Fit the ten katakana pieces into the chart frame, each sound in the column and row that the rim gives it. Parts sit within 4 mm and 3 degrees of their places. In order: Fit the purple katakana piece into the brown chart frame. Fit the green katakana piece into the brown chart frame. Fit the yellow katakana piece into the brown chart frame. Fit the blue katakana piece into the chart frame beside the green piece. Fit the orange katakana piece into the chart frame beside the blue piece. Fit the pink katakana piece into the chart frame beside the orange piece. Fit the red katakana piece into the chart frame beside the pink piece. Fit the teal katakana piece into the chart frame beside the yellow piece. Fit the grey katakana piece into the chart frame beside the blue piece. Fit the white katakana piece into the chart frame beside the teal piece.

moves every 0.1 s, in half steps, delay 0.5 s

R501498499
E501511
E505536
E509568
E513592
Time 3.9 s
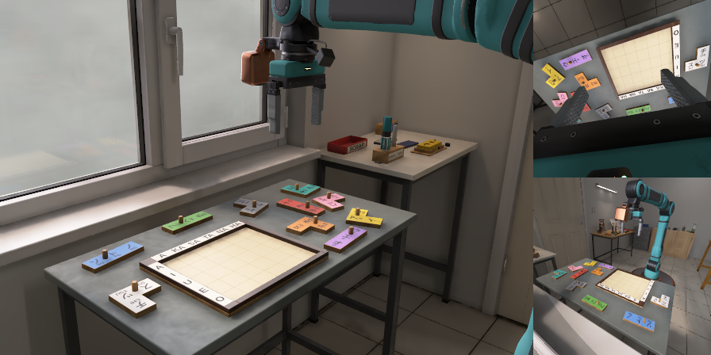C518 R515557496500600500430500429110

E514598
E511582
E507551
hold
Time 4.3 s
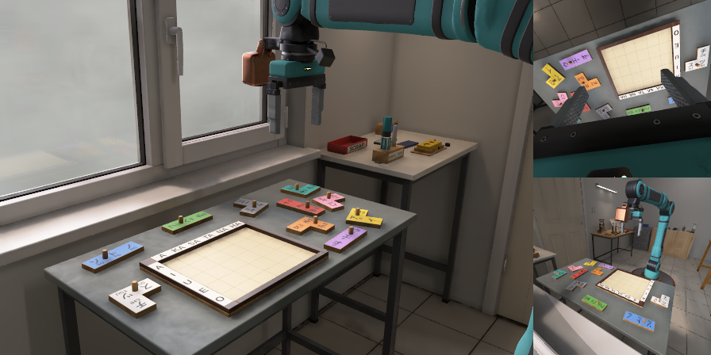C518 R515557496500600500430500429110

hold
hold
hold
hold
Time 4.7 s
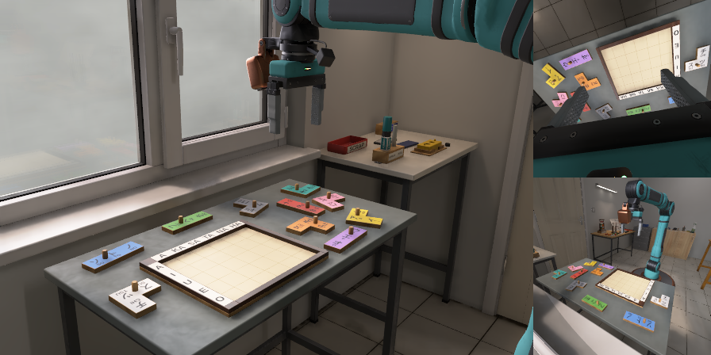C518 R515557496500600500430500429110

hold
R507510504501504501489
R514528511504508504478
R526554525507516507500
R535574536510524510489
R543588545513530509500
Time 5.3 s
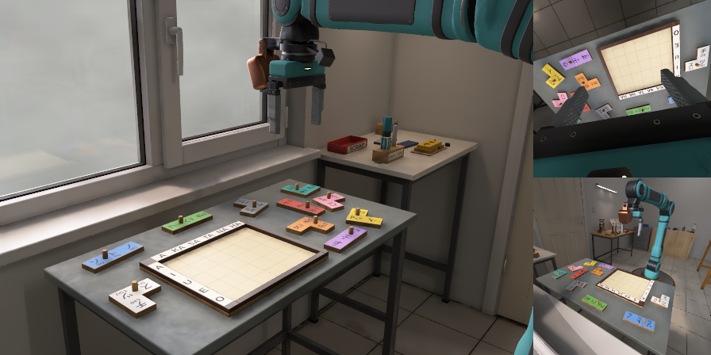C518 R515557496500600500430500429110

R547594547515532510490
R549594549517532510500
R551594550518534509489
R552592554519534507500
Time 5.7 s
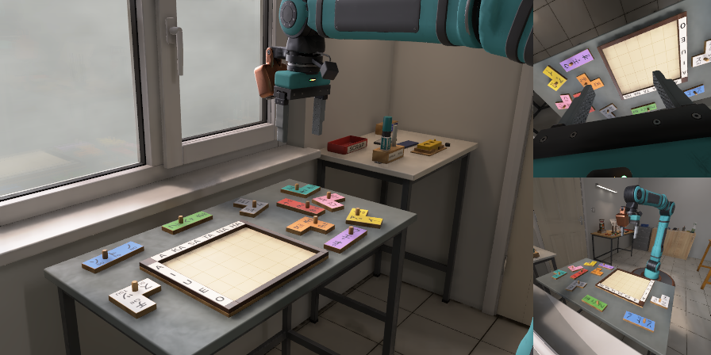C518 R518564500497600503425500434079

R551592554521536507489
R552588554521536507500
R552584554521536506489
R554578555522536505500
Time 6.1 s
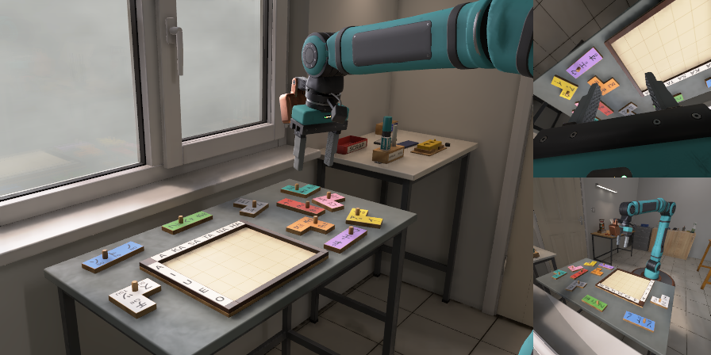C518 R525580508492599511414499449067

R553574554522536503500
R553568553522536502500
R550562553522534501500
R545554547518530499500
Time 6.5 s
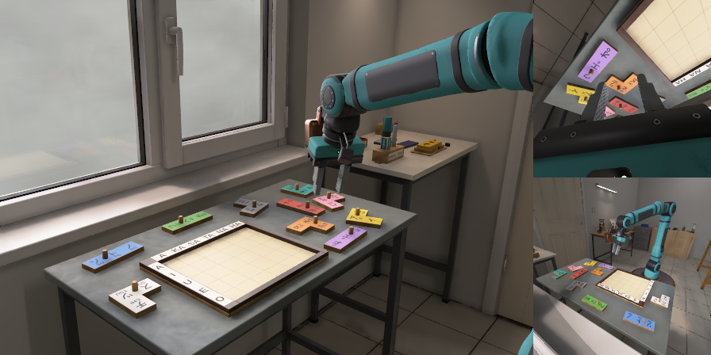C518 R536599519492596527404499473036

R538544538516526498500
R527532525512518498500
R515522515508512497500
R507510505
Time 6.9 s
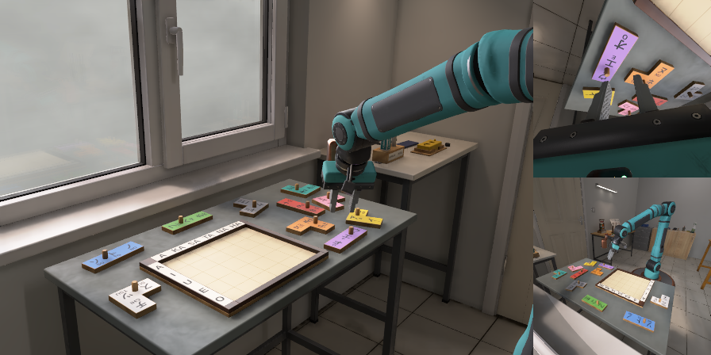C518 R546614530498591541400499497034

hold
hold
hold
hold
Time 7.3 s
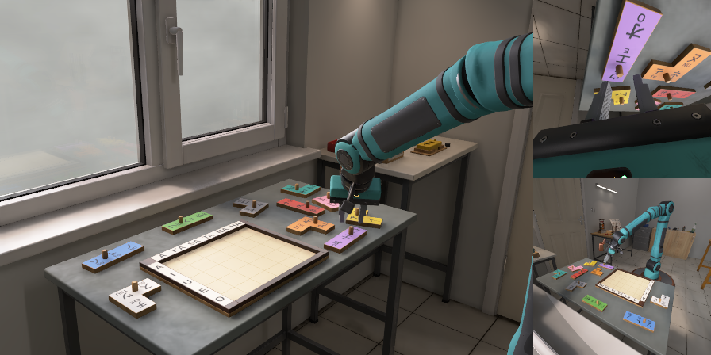C518 R552622537505587549401499512034

hold
R502496498
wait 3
R500510502
R501524508
R501534510
R501530510
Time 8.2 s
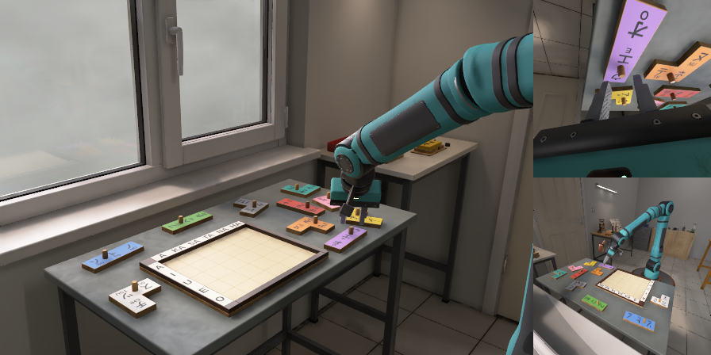C518 R553623537507587549401500513034

R501518506
R500506502
hold
R500498498
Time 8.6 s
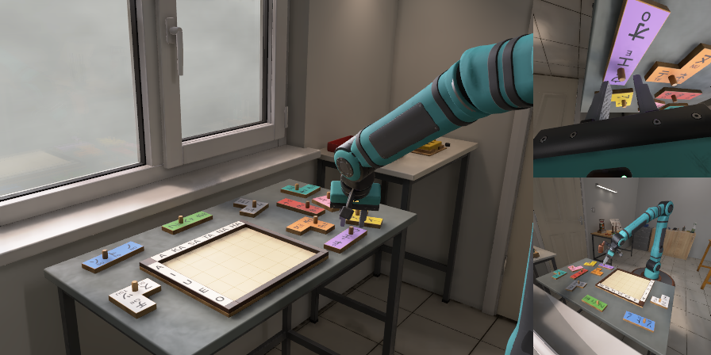C518 R553625538507587549401500513034

R500498498500500500466
hold
hold
hold
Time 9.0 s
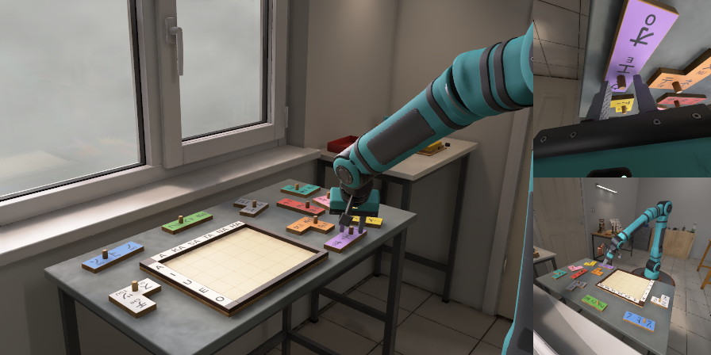C518 R553630540507587549401500513034

R500490498
R500476498
R495454495502496500500
R486428486502492500500
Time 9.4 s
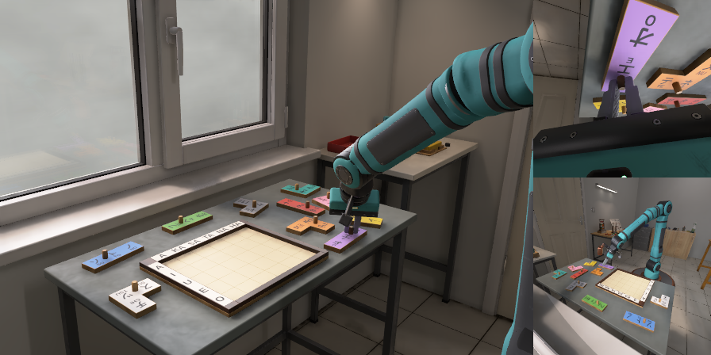C518 R553630540507587549401500513011

R466422472500482500500
R445434458500472500500
R427458446500462500500
R420476440500458502500
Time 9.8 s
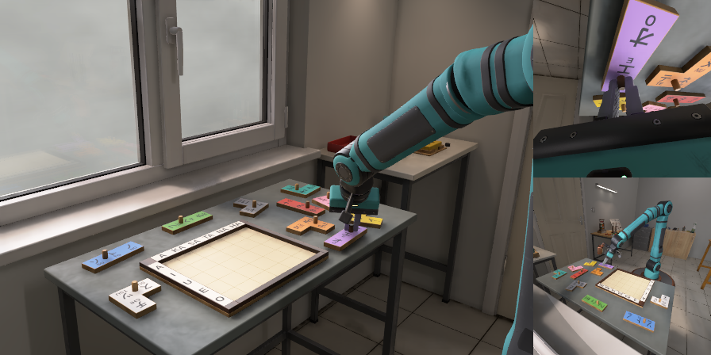C518 R553629540507587549401500513011

R418484437500456502500
R418488439500456502500
R418488438500456502500
R419492438500456502500
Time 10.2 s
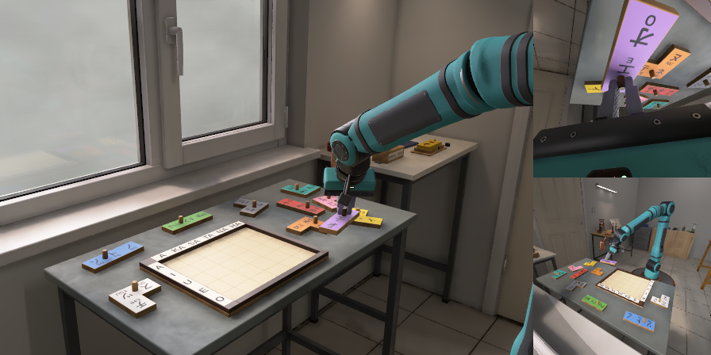C518 R547616536502587550400500503011

R418494437499456502500
R418496438499456502500
R418496436499456502500
R419498437499456502500
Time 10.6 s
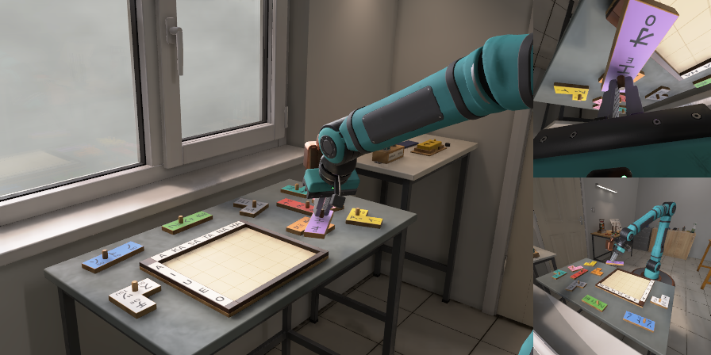C518 R532612524488586549403501475011

R420500437500456500500
R420504437500456500500
R419506438499456501500
R418508437499458501500
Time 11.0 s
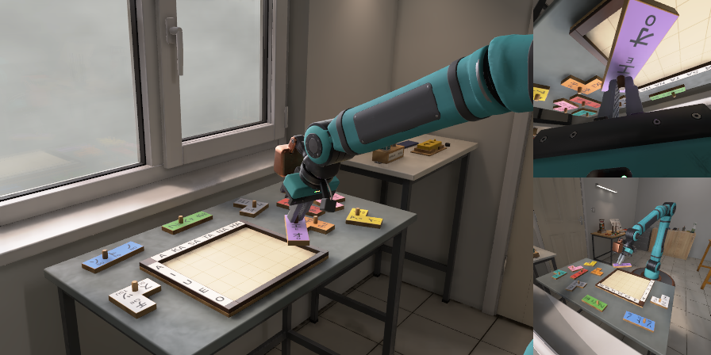C518 R514611511473586542416500446011

R419508437498458501500
R420510437498456501500
R422512439498456501500
R426516441498460501500
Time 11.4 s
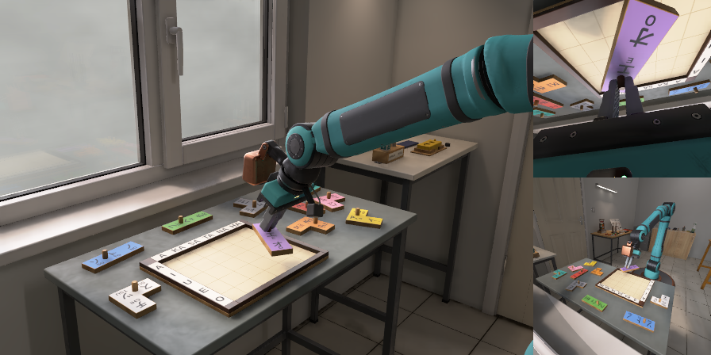C518 R501612501464587535432501427011

R438524450498466501500
R454538463498474501500
R471542477501484502500
R487536489500492502500
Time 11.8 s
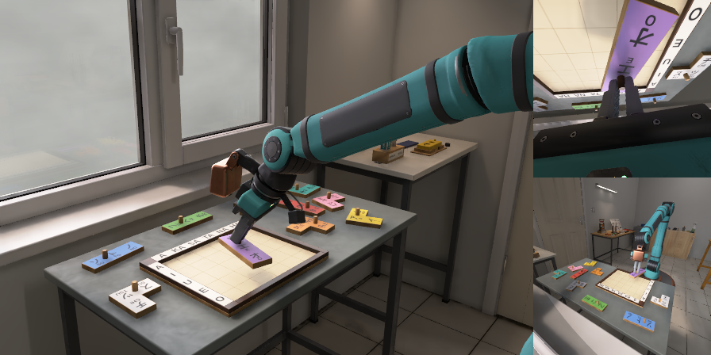C518 R485613489456587523455501411011

R497520495
R502508498
hold
hold
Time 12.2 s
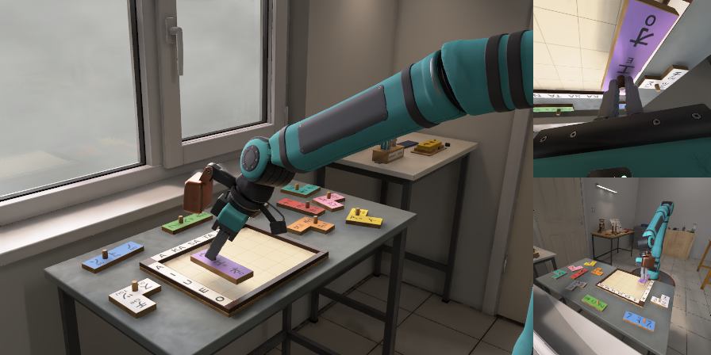C518 R472619479452587511478500402011

hold
R502500500
R502502502498500498500
R500506502
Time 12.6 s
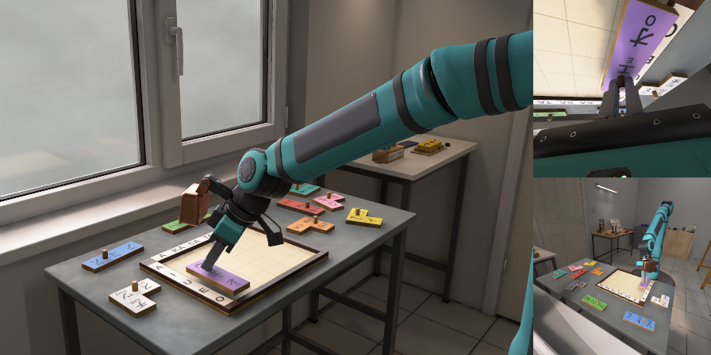C518 R471624478451586510480500402011

R500508502
R502510498
R503510495
R501510496
R501508496
R501506496
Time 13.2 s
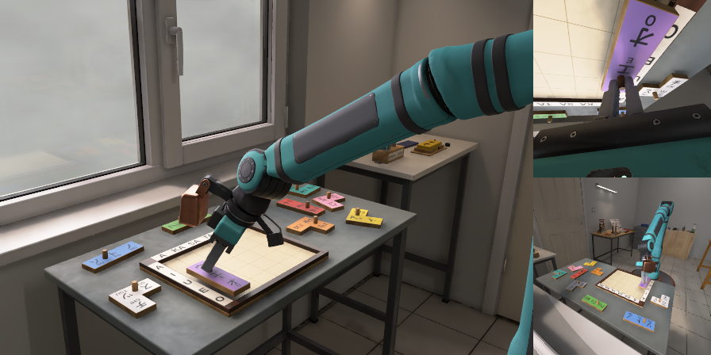C518 R471624479451587510480500402011

R501504496
R502502498500500500523
hold
hold
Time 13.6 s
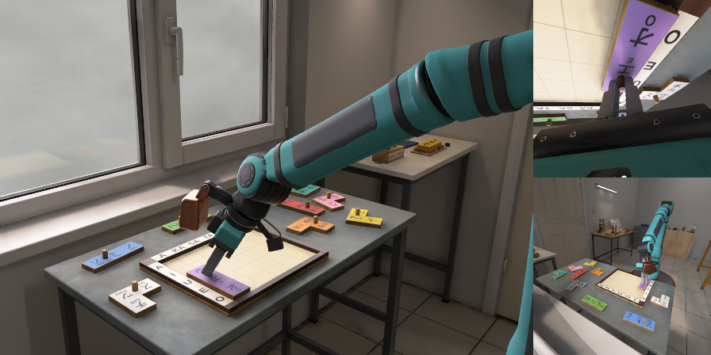C518 R471627478451587509480499402011

hold
hold
hold
R500484500
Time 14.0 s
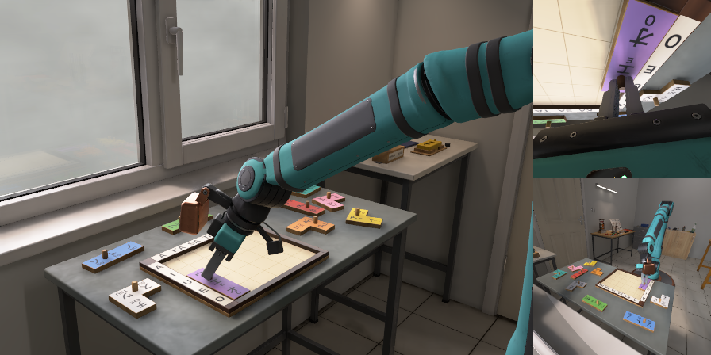C518 R471628478451587510480500402019

R499468504
R495446517500498502500
R489434537
R481442567500498502500
R471462591500498502500
R465480606500496502500
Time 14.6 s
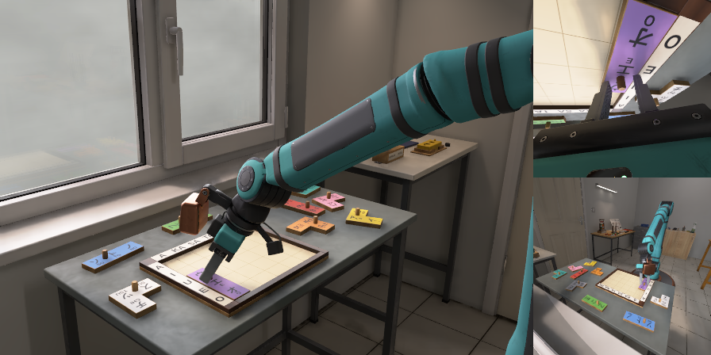C518 R471628478452587509480499402034

R465486608
R467488610502496502500
R466490607503496504500
R465494609
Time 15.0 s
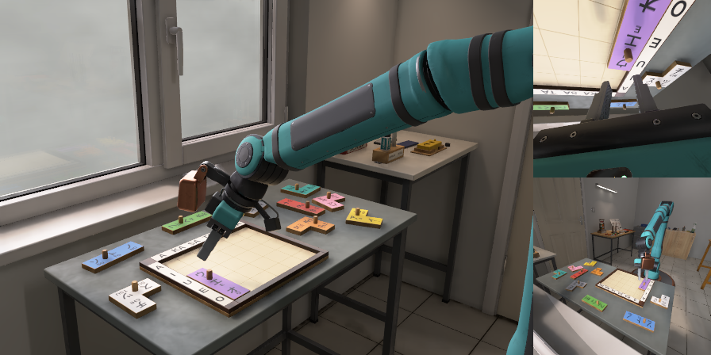C518 R469617484451586509481499402034

R464498609501498504500
R464502611500496502500
R466508610502496502500
R467514608502496502500
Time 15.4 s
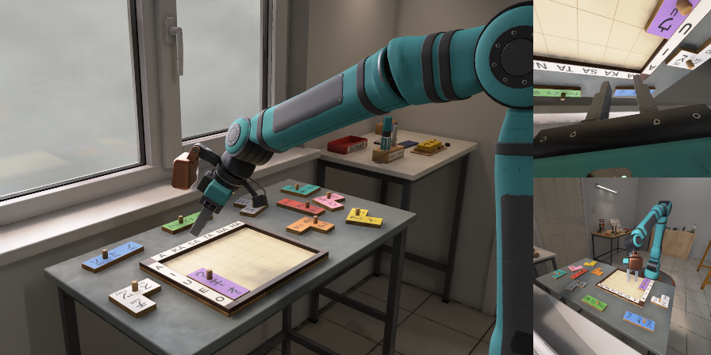C518 R462614505450586508484499401034

R467518599503498504500
R472524586
R478530567502498502500
R487528542
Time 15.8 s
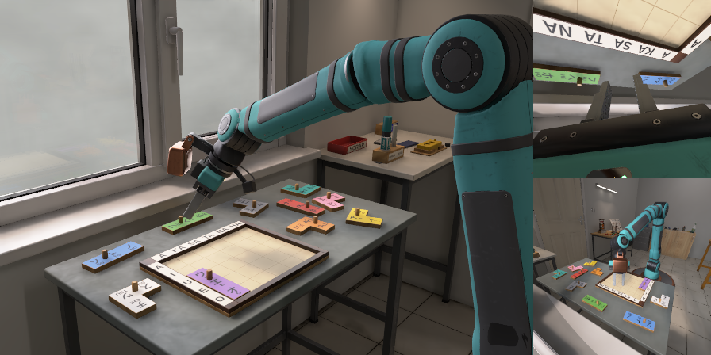C518 R455614526448585507486499401034

R492522521
R499512506500500502500
hold
hold
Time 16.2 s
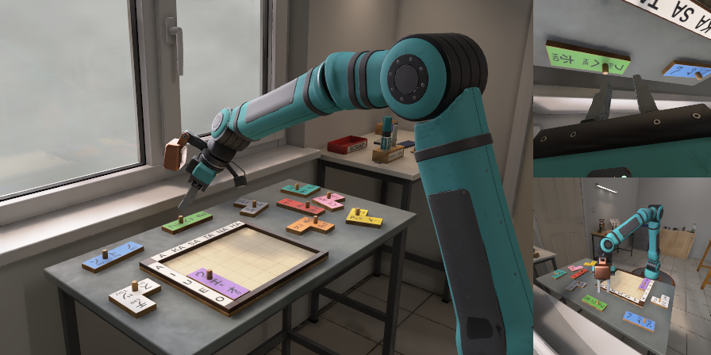C518 R449618546447585506488500401034

hold
R494510499
R490524499
R488532499
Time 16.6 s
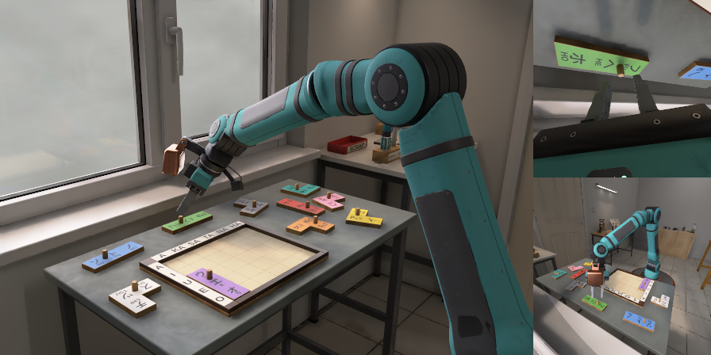C518 R447623552447584506489500401034

R490528499
R492518501
hold
hold
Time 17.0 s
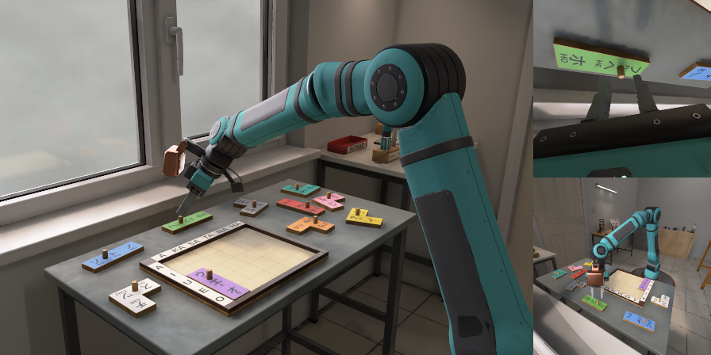C518 R447624552446584506489500401034

hold
R500498498500500500466
R500498498
hold
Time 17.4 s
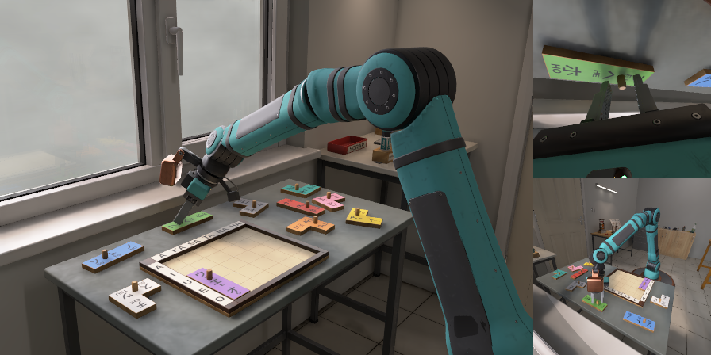C518 R445630552446584506489500401034

hold
hold
hold
R502488498
R502476498
